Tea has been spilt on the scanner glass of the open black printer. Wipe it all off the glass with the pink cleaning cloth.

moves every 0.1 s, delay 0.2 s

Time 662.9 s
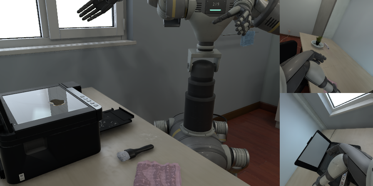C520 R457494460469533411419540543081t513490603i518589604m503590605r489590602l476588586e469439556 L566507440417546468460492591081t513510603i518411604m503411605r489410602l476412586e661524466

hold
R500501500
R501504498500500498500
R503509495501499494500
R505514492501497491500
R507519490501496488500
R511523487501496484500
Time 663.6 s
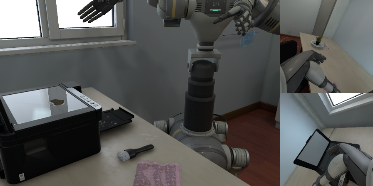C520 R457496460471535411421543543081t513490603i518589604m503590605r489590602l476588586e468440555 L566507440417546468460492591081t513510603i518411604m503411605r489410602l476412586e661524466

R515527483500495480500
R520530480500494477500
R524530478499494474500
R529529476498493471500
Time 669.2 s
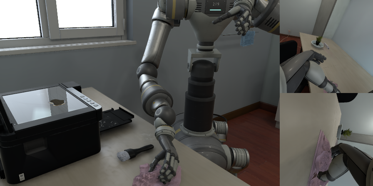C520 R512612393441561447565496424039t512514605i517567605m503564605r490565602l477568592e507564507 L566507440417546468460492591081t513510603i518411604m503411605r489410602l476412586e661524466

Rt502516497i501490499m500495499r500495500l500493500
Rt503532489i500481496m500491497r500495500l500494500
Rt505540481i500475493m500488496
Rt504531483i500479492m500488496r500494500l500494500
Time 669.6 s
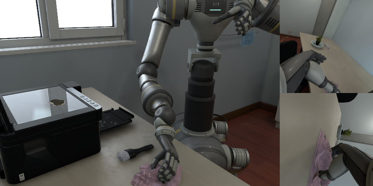C520 R512612393441561447565496424032t512518604i517564605m504561605r490560602l477562592e507564507 L566507440417546468460492591081t513510603i518411604m503411605r489410602l476412586e661524466

Rt504521488i500482494m500490498r500494500l500494500
R499497501i500482493
R499491501t504522486i501480492m501490497r500496500l500496500
R499481500t504524484i501479491m501489496r500496500l500496500
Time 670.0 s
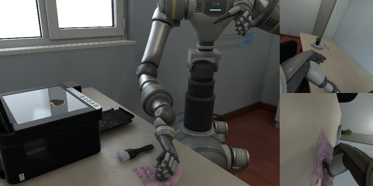C520 R512612393441561447565496424001t514539599i516553604m503552603r490554602l477555592e507564507 L566507440417546468460492591081t513510603i518411604m503411605r489410602l476412586e661524466

R500473500r500496500l500496500
R500468500t502525484m500488495
R500469500t503525484i496479491r500498500l500498500
R500477499i497478491r500498500l500498500
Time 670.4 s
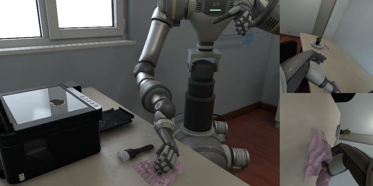C520 R512604394441561447564496424000t515539600i520552604m504551604r490549602l477550592e503562508 L566507440417546468460492591081t513510603i518411604m503411605r489410602l476412586e661524466

R500486500t503526483m501488495
R500493500m501487495r500498500l500498500
R500498500i497477490
Rt504527482i498476489
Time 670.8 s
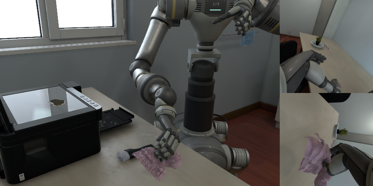C520 R512594394441561447565497424000t514539600i519552605m503550604r490546602l477548592e498560508 L566507440417546468460492591081t513510603i518411604m503411605r489410602l476412586e661524466

Rm502487494r500499500l500499500
Rt504528481i498476489r500498500l500498500
hold
Rm500486494
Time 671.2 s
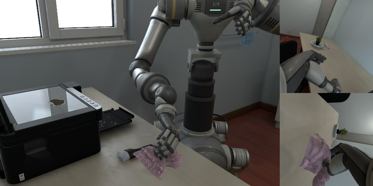C520 R512593393441561447565497424000t514539600i518552605m503549605r490545602l476546592e498560508 L566507440417546468460492591081t513510603i518411604m503411605r489410602l476412586e661524466

hold
hold
R498494501500501500500t505529480i498475488
R495486503
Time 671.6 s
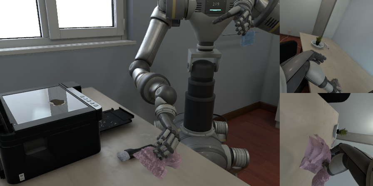C520 R512593394441561447565497424000t514539601i518552606m503549606r490543602l476545592e498560508 L566507440417546468460492591081t513510603i518411604m503411605r489410602l476412586e661524466

R491473505500502500500
R488462507500503500500m502486493r500499500
R485455509500504500500
R482453511500504500500
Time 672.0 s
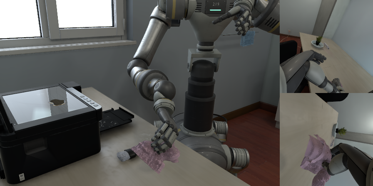C520 R510587395440561449563497423000t514539601i519552606m503549606r490543602l476545592e495559508 L566507440417546468460492591081t513510603i518411604m503411605r489410602l476412586e661524466

R477453513500505501500m498486493
R473457516500505501500
R468463520500505500500
R463471523500506500500
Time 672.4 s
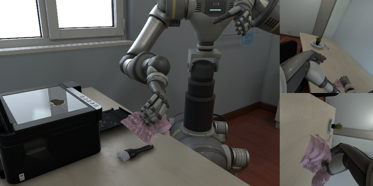C520 R501567400437561452558497419000t516539601i520552606m506549606r490542602l476545592e486554510 L566507440417546468460492591081t513510603i518411604m503411605r489410602l476412586e661524466

R458480525499506501500
R455489526500505501500
R454495527500505500500
R454499528500506500500
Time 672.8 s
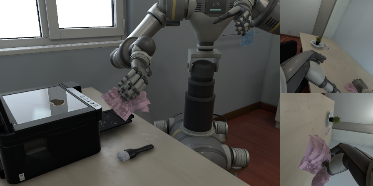C520 R485554410433560457551497414000t515539601i519552606m504549606r490542602l476545592e475547518 L566507440417546468460492591081t513510603i518411604m503411605r489410602l476412586e661524466

R454500528500506501500
R454500527500505501500
R454501528499505500500
R454501528499505501500
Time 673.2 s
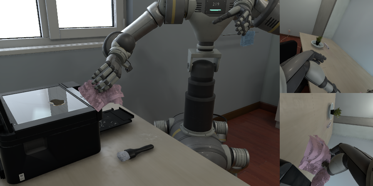C520 R465552422429560463544497410000t515539601i519552606m504549606r490542602l476545592e464539533 L566507440417546468460492591081t513510603i518411604m503411605r489410602l476412586e661524466

R454500528500504501500
R454500527500504500500
R455502527500505500500
R458506525500505501500
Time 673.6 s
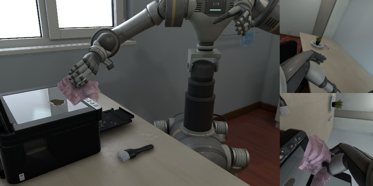C520 R444552434426559467539496408000t515538601i519552606m504549606r490542602l476545592e460531547 L566507440417546468460492591081t513510603i518411604m503411605r489410602l476412586e661524466

R469514519
R481523512500502500500
R491528505
R498529501
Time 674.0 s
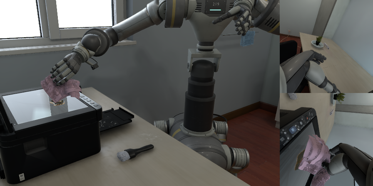C520 R427556445425559471533496406000t515538601i519552606m504549606r490542602l476545592e460529556 L566507440417546468460492591081t513510603i518411604m503411605r489410602l476412586e661524466

R501523500
R501516500
R501509500t504530480
hold
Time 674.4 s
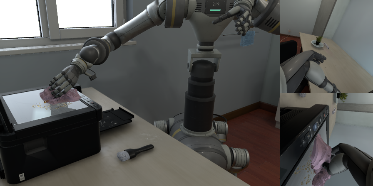C520 R425567446424559472532496405000t515538601i519551606m504549606r490542602l476545592e463534556 L566507440417546468460492591081t513510603i518411604m503411605r489410602l476412586e661524466

Rl500499500
R500501500i497474488
Rm501486493
Rt504530479
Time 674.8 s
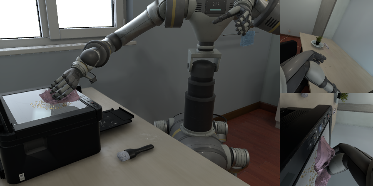C520 R425569446424559472532496405000t514539601i519552606m504549606r490542602l476544592e464535556 L566507440417546468460492591081t513510603i518411604m503411605r489410602l476412586e661524466

Rm500485493
hold
R501502499r500499500
R504502494
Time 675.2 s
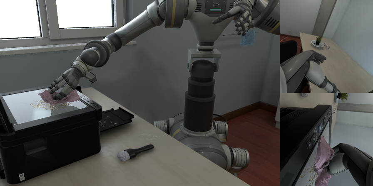C520 R425569446424559472532496405000t516538601i520551606m507549606r490542602l476544592e464535556 L566507440417546468460492591081t513510603i518411604m503411605r489410602l476412586e661524466

R510502486
R517502477
R522501472
R524501474
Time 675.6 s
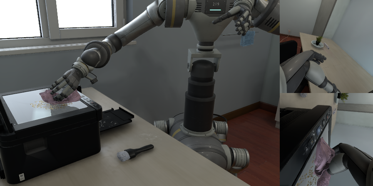C520 R427569443424559472532496405000t516538601i520551606m507549606r490541602l476544592e464537553 L566507441417546468460492591081t513510603i518411604m503411605r489410602l476412586e661524466

R523501484
R521501502
R514501518
R500501528
